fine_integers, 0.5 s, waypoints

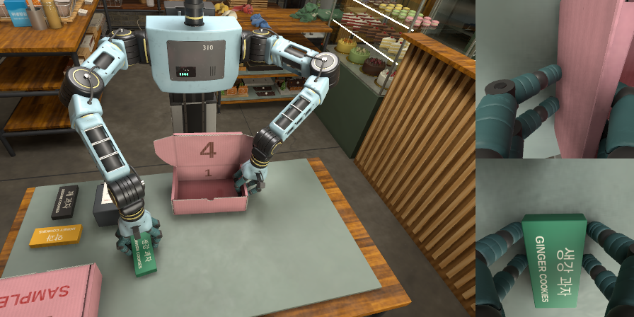R 595 -226 27, 3 1 -100, -15 99 0, 56, tips 19 -35 131, 19 37 131, -19 35 131, -19 -36 131. L 454 120 34, -2 -22 -98, -8 -97 22, 5, tips 18 21 130, 19 -1 128, -19 -2 129, -19 20 130. Base. Camera 1072 -106 776, -71 21 -67, 22 97 7
59498,-22642,2741,-2315,31012,94,5638,1862,-3531,13132,1857,3727,13146,-1857,3498,13109,-1857,-3647,13146,45417,12001,3417,29155,-1193,-147,508,1829,2069,13012,1857,-58,12812,-1857,-170,12888,-1857,1991,13010,0,0,0

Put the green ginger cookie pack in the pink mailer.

59565,-22592,4926,-2310,31015,121,3680,1863,-2978,12992,1857,2845,13005,-1857,2719,12972,-1857,-2785,13003,45443,12003,3413,29154,-1181,-170,0,1830,1608,12878,1857,608,12451,-1857,656,12456,-1857,1105,12709,0,46,3
